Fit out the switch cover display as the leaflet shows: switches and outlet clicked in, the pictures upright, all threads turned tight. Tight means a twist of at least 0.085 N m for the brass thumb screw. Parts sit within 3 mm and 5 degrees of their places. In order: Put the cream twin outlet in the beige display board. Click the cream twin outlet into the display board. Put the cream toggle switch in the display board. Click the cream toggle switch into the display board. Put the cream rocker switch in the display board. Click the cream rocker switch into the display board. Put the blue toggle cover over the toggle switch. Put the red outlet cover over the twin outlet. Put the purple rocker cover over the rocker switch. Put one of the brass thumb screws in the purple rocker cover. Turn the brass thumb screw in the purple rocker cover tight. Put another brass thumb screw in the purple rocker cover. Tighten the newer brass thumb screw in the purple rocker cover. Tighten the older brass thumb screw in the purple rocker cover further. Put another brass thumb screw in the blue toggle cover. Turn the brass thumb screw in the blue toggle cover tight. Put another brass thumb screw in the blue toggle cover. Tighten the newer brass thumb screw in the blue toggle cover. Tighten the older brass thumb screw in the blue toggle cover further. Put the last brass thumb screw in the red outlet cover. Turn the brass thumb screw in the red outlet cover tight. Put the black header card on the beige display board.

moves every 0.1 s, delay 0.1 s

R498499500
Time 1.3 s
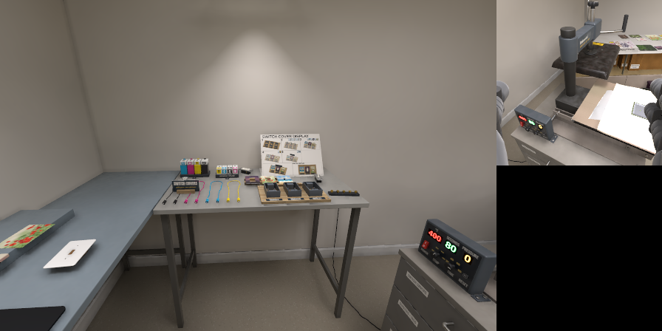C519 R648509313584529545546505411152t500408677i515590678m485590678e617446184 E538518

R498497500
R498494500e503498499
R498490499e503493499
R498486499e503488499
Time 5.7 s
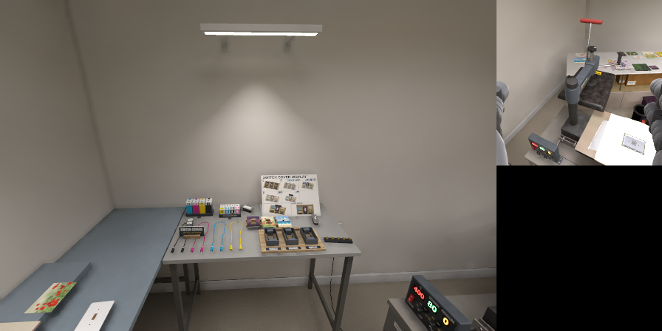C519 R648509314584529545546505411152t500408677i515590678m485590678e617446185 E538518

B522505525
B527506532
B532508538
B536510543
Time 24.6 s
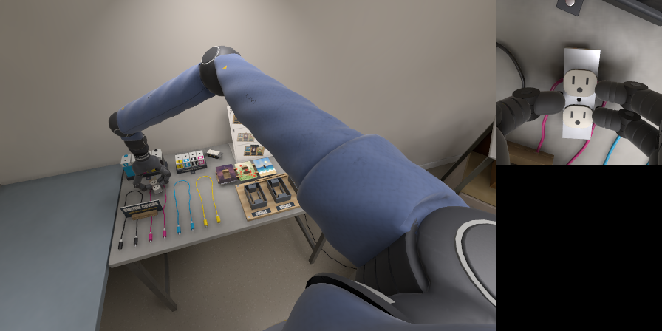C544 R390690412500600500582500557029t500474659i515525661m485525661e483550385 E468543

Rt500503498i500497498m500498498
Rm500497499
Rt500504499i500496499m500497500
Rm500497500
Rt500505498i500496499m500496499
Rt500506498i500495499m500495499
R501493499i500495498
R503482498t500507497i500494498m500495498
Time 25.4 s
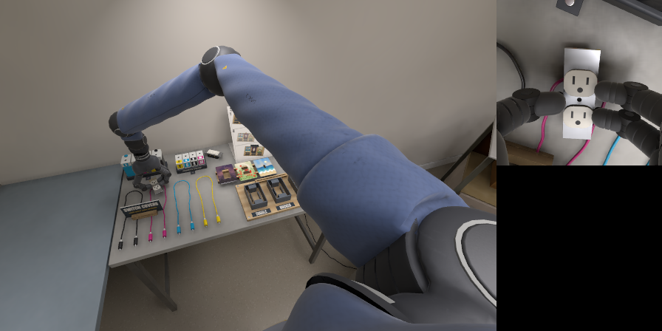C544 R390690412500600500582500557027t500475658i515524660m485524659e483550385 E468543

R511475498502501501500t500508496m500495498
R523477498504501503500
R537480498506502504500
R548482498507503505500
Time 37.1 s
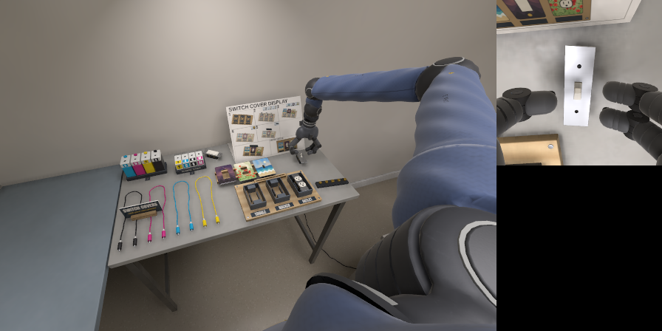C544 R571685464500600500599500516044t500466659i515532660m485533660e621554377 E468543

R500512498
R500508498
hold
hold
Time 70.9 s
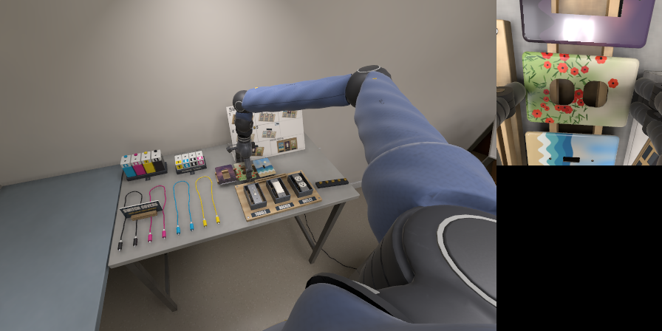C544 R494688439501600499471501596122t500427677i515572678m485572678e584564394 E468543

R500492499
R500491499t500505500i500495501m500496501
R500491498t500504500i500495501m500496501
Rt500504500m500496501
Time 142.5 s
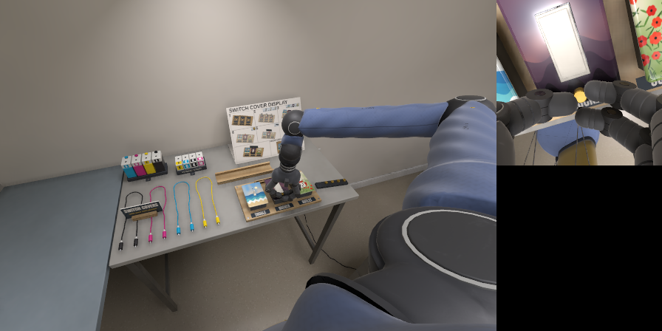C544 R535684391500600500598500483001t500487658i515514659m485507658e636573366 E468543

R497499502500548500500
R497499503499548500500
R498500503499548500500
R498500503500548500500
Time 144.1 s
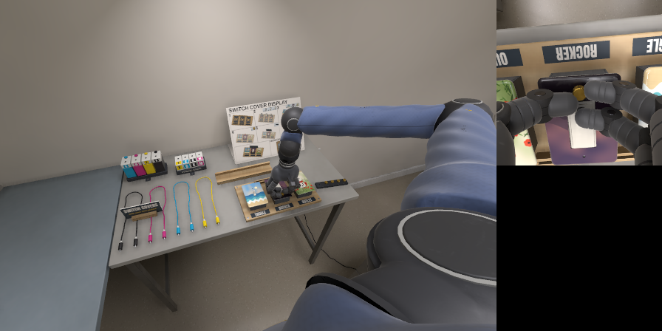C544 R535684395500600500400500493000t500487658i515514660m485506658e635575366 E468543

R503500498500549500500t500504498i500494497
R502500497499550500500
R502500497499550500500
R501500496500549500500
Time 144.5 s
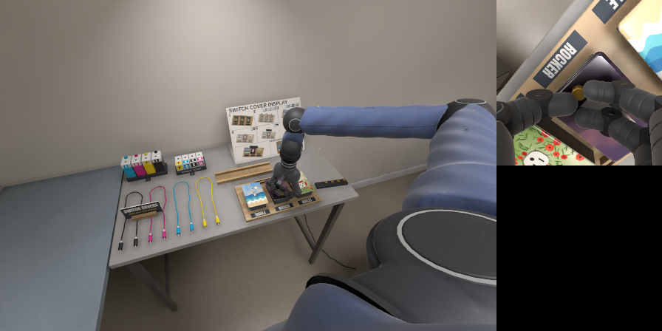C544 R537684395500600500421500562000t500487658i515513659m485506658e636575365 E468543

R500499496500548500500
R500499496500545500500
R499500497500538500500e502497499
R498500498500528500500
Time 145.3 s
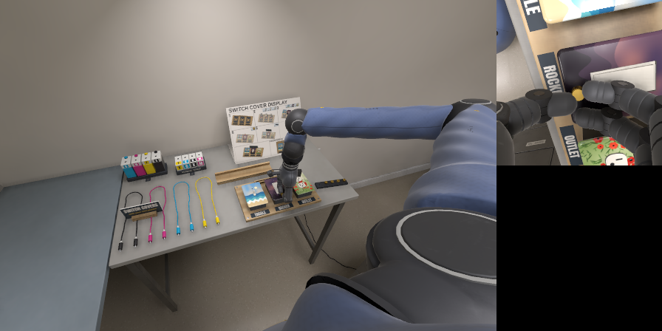C544 R538684393499600500496500600001t500486658i515512658m485507658e638574364 E468543

R498496497500501499500t500502500i500498500
R498497498500490499500t500499500i500500499m500501500
R498497500500477500500t500498500i500501499m500503500
R497497500500465500500t500496499i500502499m500504500
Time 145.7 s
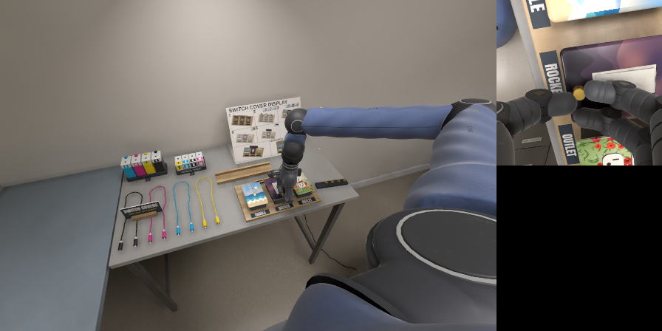C544 R538683392500600500486500599002t500486659i515514659m485506658e638574363 E468543

R497498501500456499500t500496499i500502499m500504500
R498498501500453499500m500503500
R498498501501453500500t500499500i500501500m500505500
R497498501501452500500i500500501m500506501
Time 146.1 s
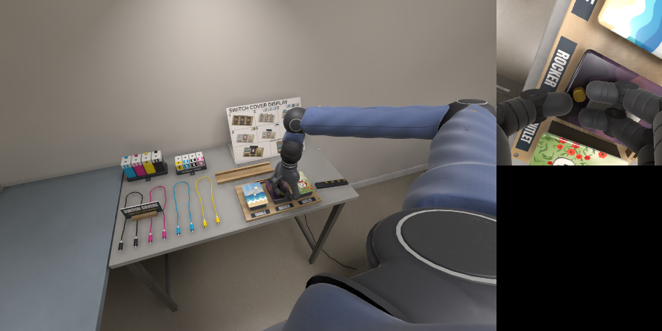C544 R537683393500600500429500571009t500481658i515516658m485511658e637575364 E468543

R497498500500452500500t500500501m500505502e498498502
R496499500500453500500i500501501
R496499500501453500500m500502501
R496499498501452500500
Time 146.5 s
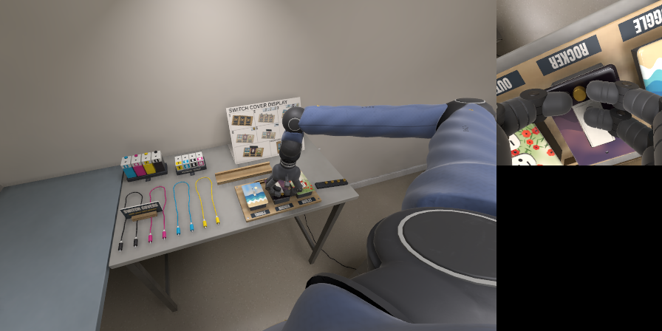C544 R536683394500600500400500507012t500481658i515516659m485516660e636574365 E468543

R496498497501452500500
R497498497501453499500
R497499497500453499500e499498502
R497499496500452500500
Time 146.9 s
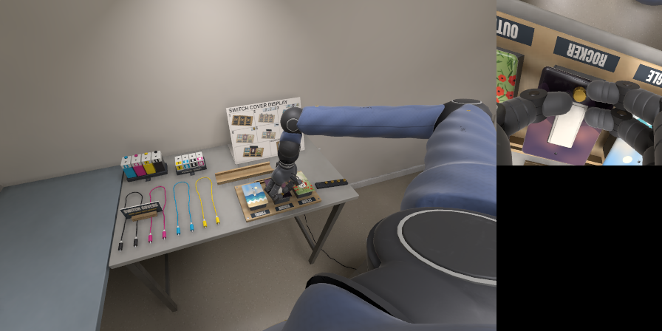C544 R534683394500600500415500447013t500481659i515517660m485517660e635575366 E468543

R497498496501452500500
R499499496501453500500
R499499496500453500500
R499498495500452500500
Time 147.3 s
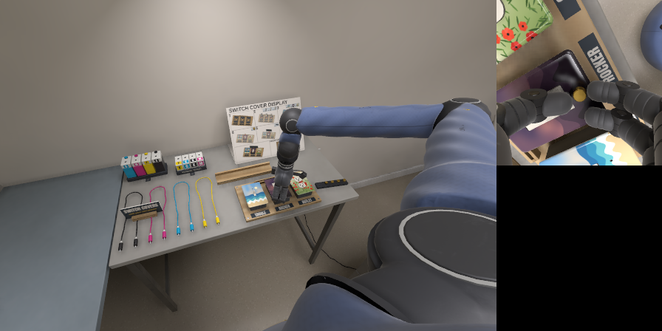C544 R534683393500600500471500404013t500481658i515517660m485517660e634575366 E468543

R499498495501452500500e502496499
R501499495501453500500
R501499496501453500500
R502499496500452500500
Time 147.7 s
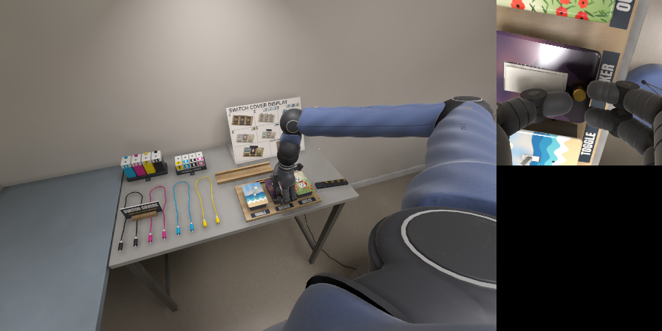C544 R534683391500600500549500413013t500481658i515517660m485517660e635574366 E468543

R502498496500452499500
R502498497501453499500
R502499497501453500500
R503499498500453500500e505494497
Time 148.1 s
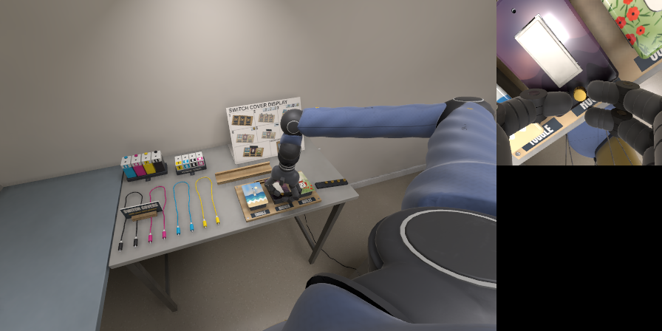C544 R535683390500600500594500466013t500481659i515517660m485517660e635574366 E468543

R503498498500458500500
R502498499500466500500t500502500i500499500m500499500
R501499498500479500500t500505500i500496500m500495500
Rt500505500
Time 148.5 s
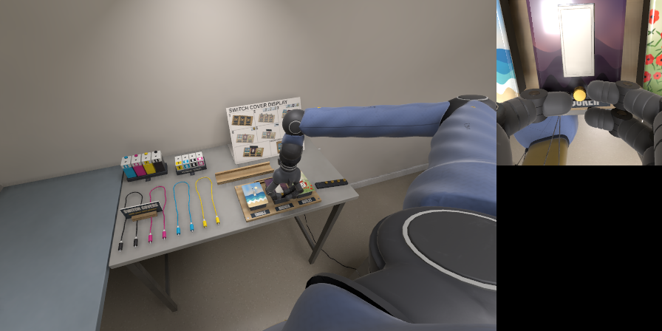C544 R536683390500600500597500522012t500482659i515517660m485517660e636572365 E468543

Rt500504500i500496500m500495500
Rt500499500i500501500m500495500
Rm500495500
Rm500495500
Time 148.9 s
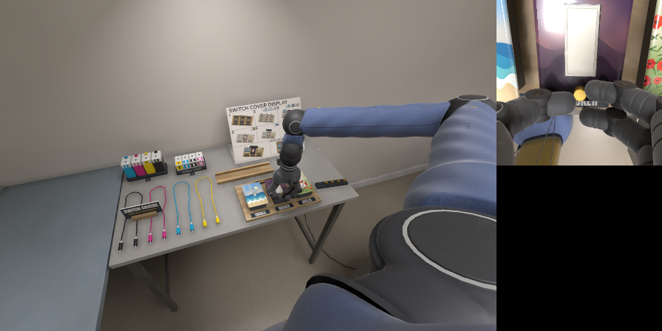C544 R536683390500600500597500525005t500485659i515515660m485510660e636572365 E468543

Rt500503498i500497499m500500499
Rt500506497i500495498m500499498
Rt500508496i500493497m500498497
hold
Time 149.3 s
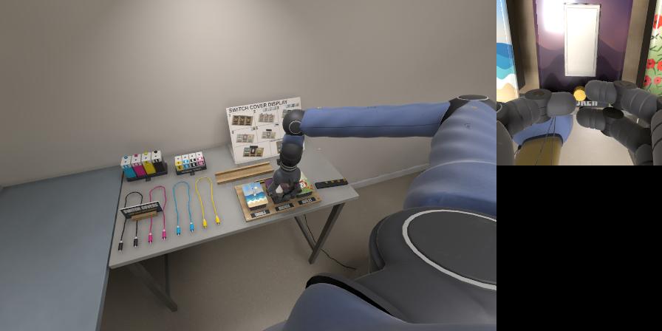C544 R536683390500600500597500525003t500486658i515515660m485508659e636572365 E468543

R499498499500508500500i500493498
R499498499500520500500
R498498499500532500500i500493497m500499500
R497498499500541500500t500506497
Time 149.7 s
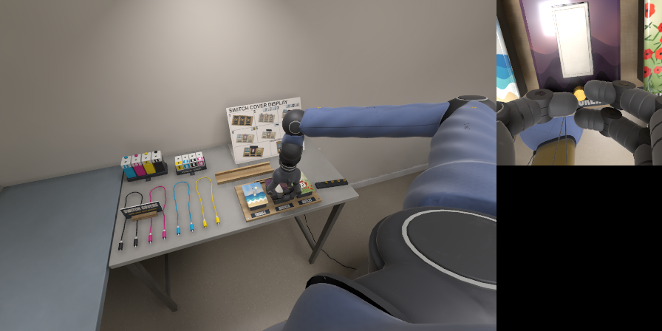C544 R536683390500600500600500505000t500487658i515514660m485506657e636572365 E468543

R496498500500546500500
R497498501500548500500
R497499501500548500500e499500501
R498498501500548500500
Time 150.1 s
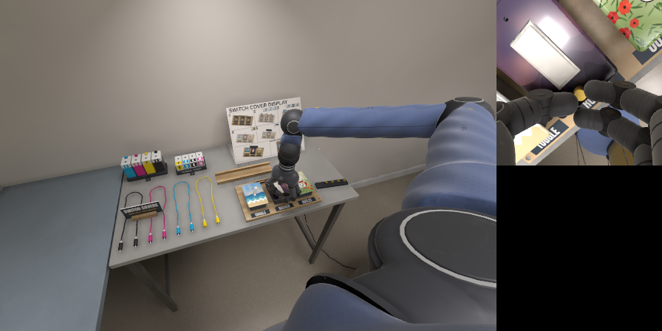C544 R534683390500600500580500440000t500487658i515514660m485505657e635574366 E468543

R498498501500548500500
R499499501500548500500
R500498502500548500500
R500498502500548500500e502499499
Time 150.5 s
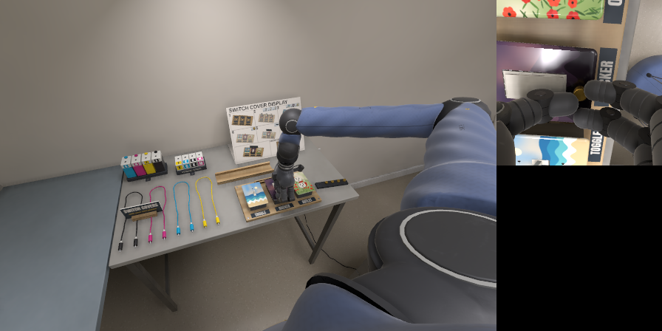C544 R534683392500600500521500402000t500487658i515514660m485505657e634574366 E468543

R500498501500548500500
R501498501500547500500
R502499501500547501500
R502498501500548501500
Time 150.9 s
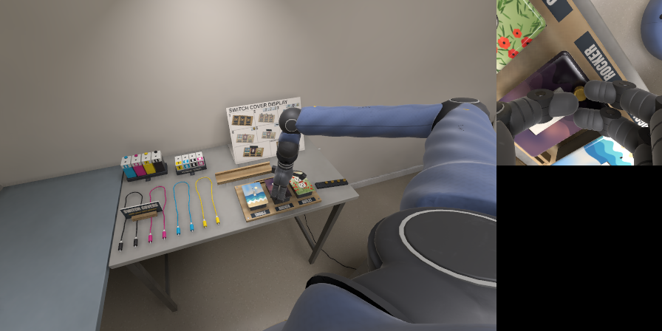C544 R534683393500600500452500412000t500487658i515514660m485505657e634575366 E468543

R502498500499548500500e504497498
R502498500499548500500
R502498499500548500500
R503498498500547500500
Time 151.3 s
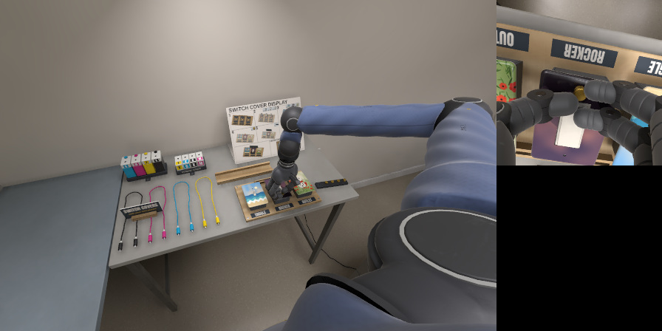C544 R535683394500600500406500466000t500487658i515514660m485505657e635574366 E468543

R503498498500547500500
R502498498500548500500
R502498497500548500500
R502498497500548500500e504498497
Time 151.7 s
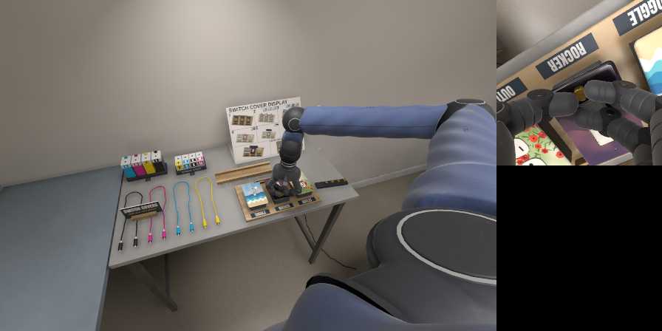C544 R536683394500600500407500536000t500488658i515514660m485505657e636575365 E468543

R501498496500548500500
R501498496500548500500
R501498496500547501500
R500498496500544501500
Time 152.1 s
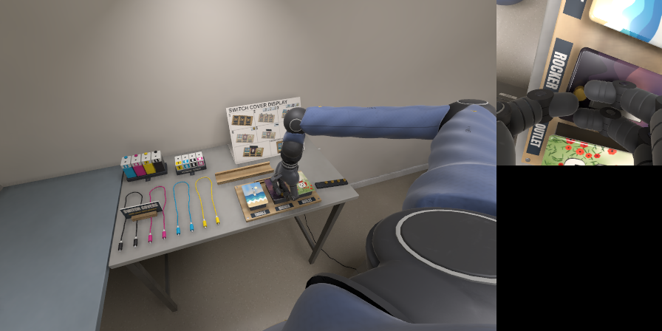C544 R537683393500600500454500589000t500488658i515514660m485505657e637575364 E468543

R500498496500536500500e501498499
R499498497500525500500e500497500
R499498498500512500500
hold
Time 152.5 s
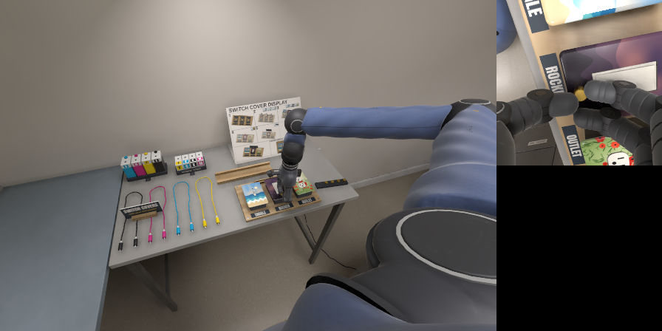C544 R538683392500600500497500600000t500488658i515514660m485505657e637574364 E468543

hold
R499498499500500500500t500504498
R499498499500499500500t500501499i500497499
R499498500500489500500t500499500i500501500m500501500
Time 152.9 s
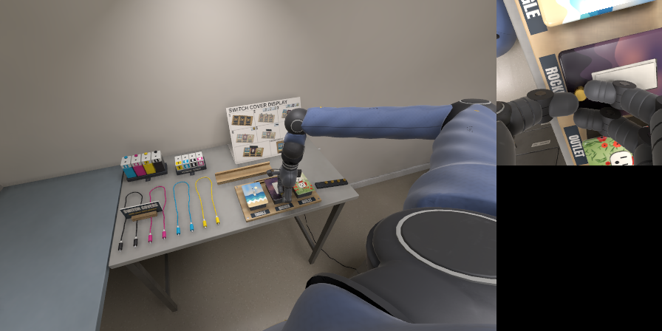C544 R537683392500600500500500600000t500487658i515514660m485505657e638574363 E468543

R499498501500477500500t500498500i500502500m500502500
R499499501500464499500t500497500i500503500m500504500
R498499502501456499500t500497499i500504499m500505500
R498499502501452500500t500497499i500504500
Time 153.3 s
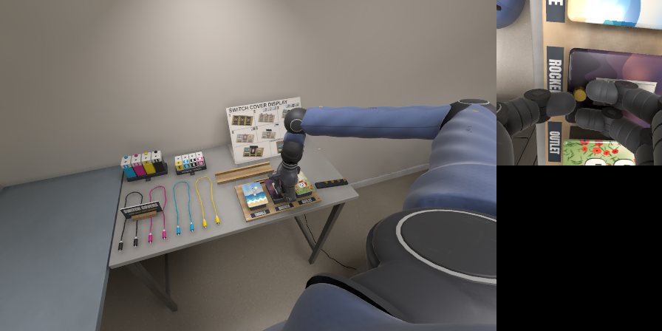C544 R537683393500600500461500592005t500484658i515516660m485508657e637574364 E468543

R498498501500452500500
R498498500500452500500t500499500i500499500m500502500e499498501
R496498500501452500500i500498500m500505502
R496498500501452500500t500500501m500505502
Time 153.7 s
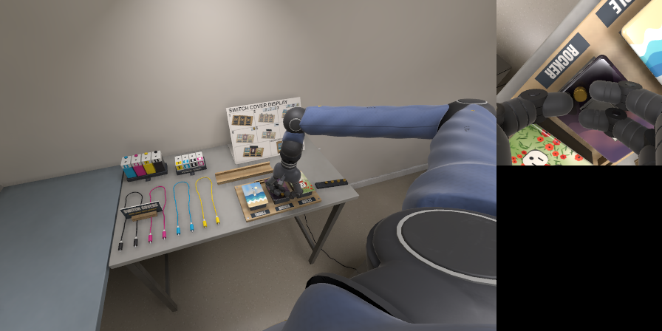C544 R536683394500600500410500543010t500482657i515519660m485511657e637575364 E468543

R496499499500452499500t500500501m500505502
R496499499500452499500
R496499498501453500500m500502501e500496501
R497498497501453500500
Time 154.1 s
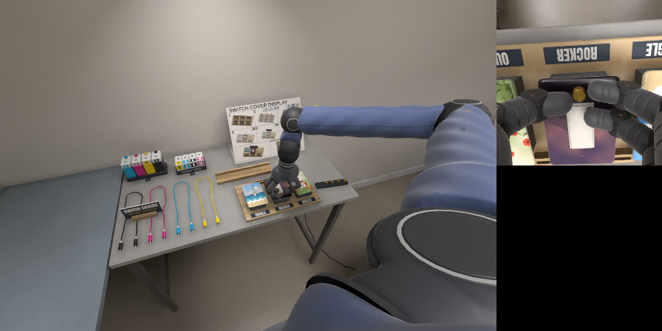C544 R535684394500600500404500473012t500482658i515517660m485516659e635575366 E468543

R498498496501452500500
R498499496500452500500
R498498496500452500500
R497498496501452500500
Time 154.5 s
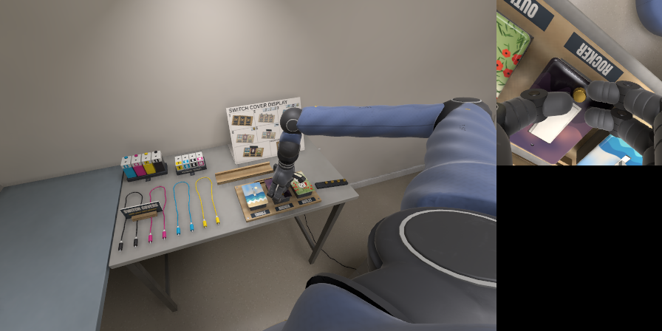C544 R534683393500600500445500416012t500482658i515517660m485517660e635574366 E468543

R498499496501452500500
R499499495500452500500
R500499495500452499500e501498500
R501499495501453500500e501496499
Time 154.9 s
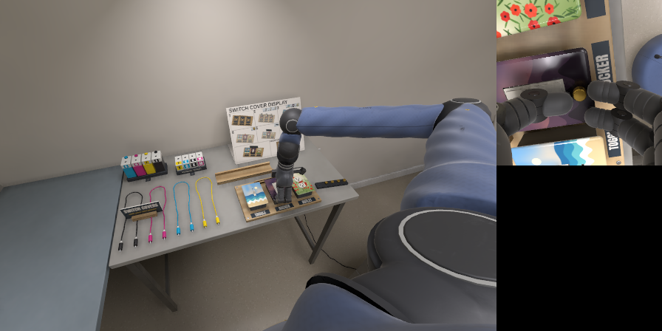C544 R534683392500600500514500401012t500482658i515517660m485517660e634575366 E468543

R501499496501453500500e503496498
R502498496500452500500
R502498496500452500500
R502498497501452500500
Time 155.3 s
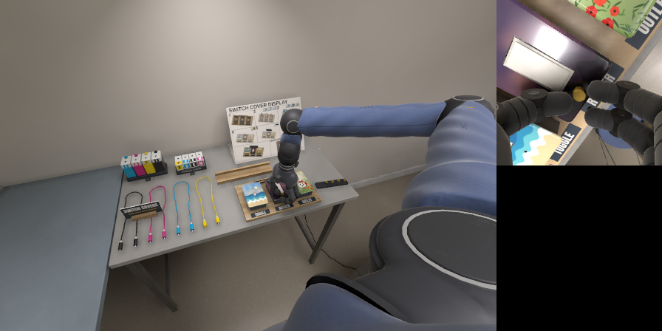C544 R534683391500600500576500435013t500482658i515517660m485517660e635573366 E468543

R502499497501452500500
R502499498500452500500
R502498498500458500500
R502498499501467500500t500502500i500499500m500499500
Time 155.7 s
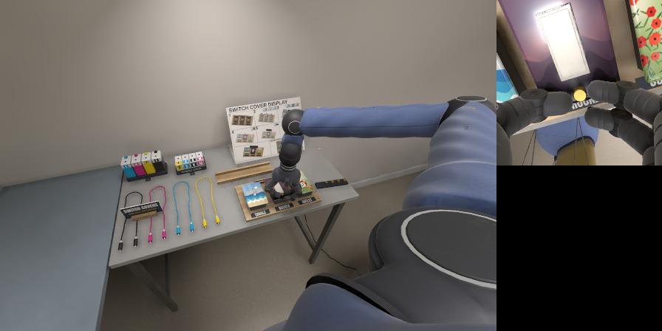C544 R535683390500600500600500500013t500482658i515517660m485517660e636573365 E468543

R502499499501480500500t500505500i500495500m500496500
R501499498500492500500
Rt500504500i500495500m500496500
Rt500498500i500501500m500496500
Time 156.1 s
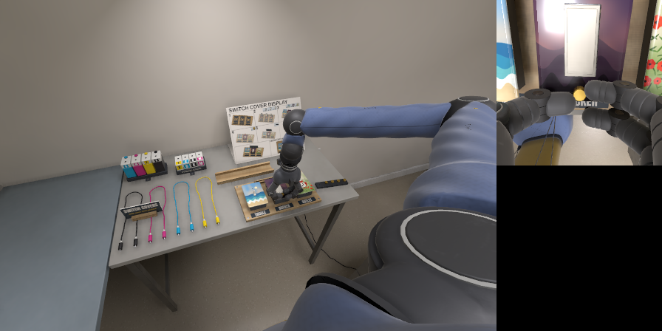C544 R536683390500600500597500525006t500485659i515514660m485514660e637573364 E468543

Ri500501500m500496501
Rm500496500
Rt500501500i500499500m500501500
R499498499t500504498i500496498m500499498
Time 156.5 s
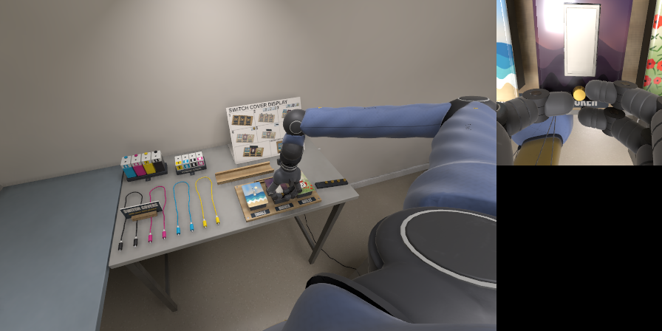C544 R536683390500600500597500525006t500483659i515515660m485509660e637573364 E468543

Rt500507497i500494498m500497498
Rt500508496i500493497m500495498
R499498499500508500500t500506497m500496498e500497500
R498498498500520500500t500506497i500493497m500497499
R497498499500532500500t500506497
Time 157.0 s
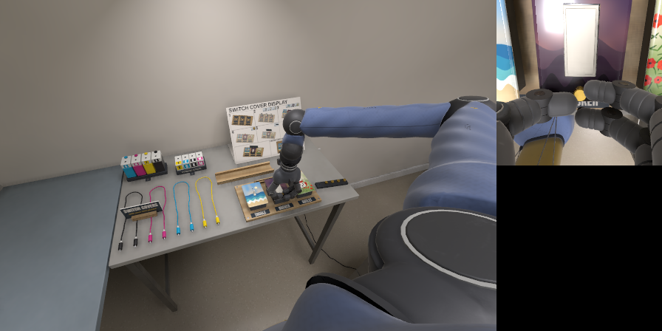C544 R536683390500600500598500521001t500487658i515513660m485506658e637572365 E468543

R497498499500542500500m500498500
R497498500500546500500i500492497
R497498500500547500500
R497498500500548500500e499500501
